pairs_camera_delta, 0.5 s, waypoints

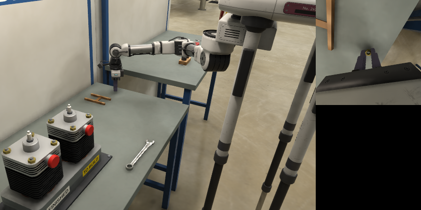R -245 -98 1539, -8 87 48, -18 -48 86, 16. Base. Camera 695, 8 -87 -48

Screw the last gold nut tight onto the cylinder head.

position x=-6 y=+4 z=-112 rotation rx=+2.8 ry=-29.0 rz=-16.3 grip=-16 | base forward=-1 left=+0 turn_left=+0.0
